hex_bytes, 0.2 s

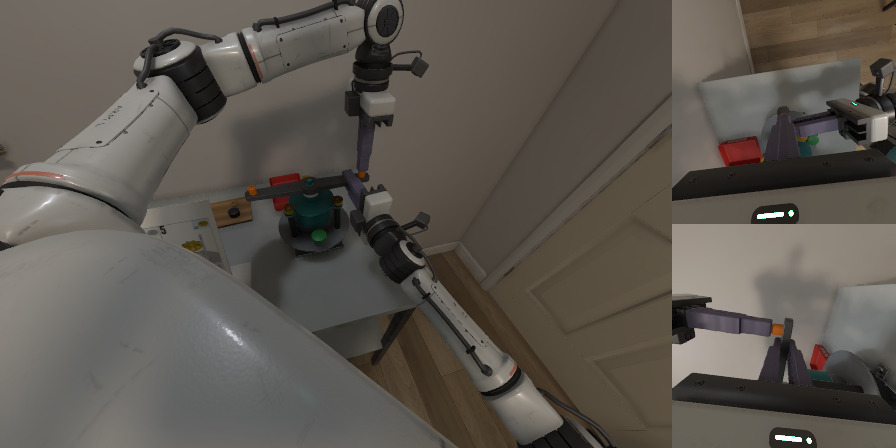R 30 340 460, -34 -1 94, 0 100 1, 13. L 63 303 462, 0 100 0, 25 0 -97, 0. Base. Head 35 48. Camera 1364, 0 74 67, 100 0 0

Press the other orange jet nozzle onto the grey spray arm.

800800800800800800FF5800800800800800800FFF800800800800800
